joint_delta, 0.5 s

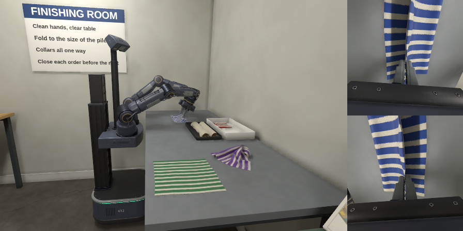R joints -16 67 23 43 -25 104 -54, 524 12 38, -40 0 -92, 92 0 -40, 3. L joints -8 52 3 58 -16 97 -73, 525 149 38, -40 0 -91, -91 0 40, 3. Torso joints 368. Base. Camera 206 -1507 401, 15 96 -22, 99 -15 1

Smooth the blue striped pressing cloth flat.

R501500499504498491499502 L501498501506500491500502 B500500500
